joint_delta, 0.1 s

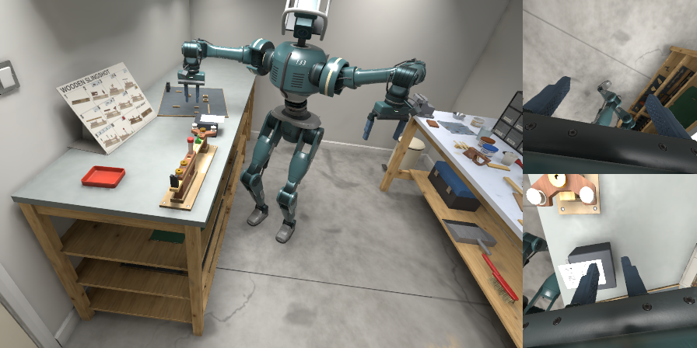R joints 93 48 -80 92 -88 101 1, 501 -259 198, 2 0 -100, 67 -74 1, 34. L joints 7 109 0 91 -71 97 -134, 353 535 267, -1 0 -100, 71 -71 -1, 110. Torso joints 404. Base. Camera 1344 650 690, -70 -41 -58, -57 82 10

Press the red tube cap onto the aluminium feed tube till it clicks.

R466605520551500438471500 L500500500500500500500500 B500500500
